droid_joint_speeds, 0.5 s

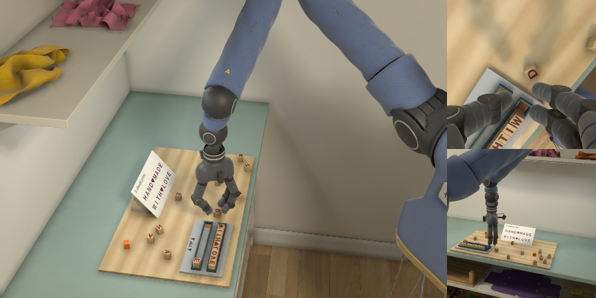R joints -22 126 -4 128 -49 11 -40, 506 -536 876, -3 0 -100, -100 5 3, 22, tips 0 -23 177, 15 22 178, -15 21 178. Torso joints 620. Base. Camera 1017 575 1920, -36 -74 -57, -90 43 1

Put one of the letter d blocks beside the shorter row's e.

[0.04, -0.03, -0.13, 0.01, 0.05, -0.08, -0.28, 0.85, 0.000, 0.000, 0.000, 0.000, 0.000, 0.000, 0.000, 0.000, 0.000, 0.002, 0.000, 0.000, 0.000]
